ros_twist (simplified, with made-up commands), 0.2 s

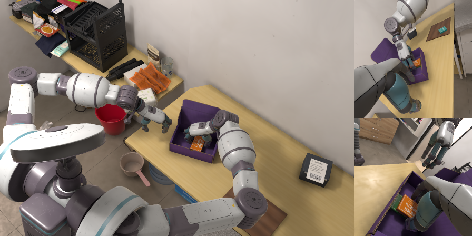R 710 -81 939, 12 3 -99, -28 96 0, 60, tips 21 16 154, 30 97 154, 5 97 155. L 602 96 1021, 8 6 -99, -59 81 0, 60, tips 22 -17 153, 30 -98 154, 6 -98 154. Base. Camera -294 -599 2486, 53 34 -77, 57 -82 3

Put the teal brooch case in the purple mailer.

right_twist: {linear: {x: 0.000, y: 0.000, z: 0.076}, angular: {x: 0.00, y: 0.00, z: 0.00}}
right_gripper: {position: 0.067}
right_thumb: {thumb_x: -0.005, thumb_y: -0.029, thumb_z: 0.000}
right_index: {index_x: 0.000, index_y: 0.034, index_z: 0.000}
right_middle: {middle_x: 0.000, middle_y: 0.034, middle_z: 0.000}
left_twist: {linear: {x: 0.000, y: 0.000, z: 0.000}, angular: {x: 0.00, y: 0.00, z: 0.00}}
left_gripper: {position: 0.060}
left_thumb: {thumb_x: 0.000, thumb_y: 0.000, thumb_z: 0.000}
left_index: {index_x: 0.000, index_y: 0.000, index_z: 0.000}
left_middle: {middle_x: 0.000, middle_y: 0.000, middle_z: 0.000}
cmd_vel: {linear: {x: 0.000, y: 0.000}, angular: {z: 0.00}}
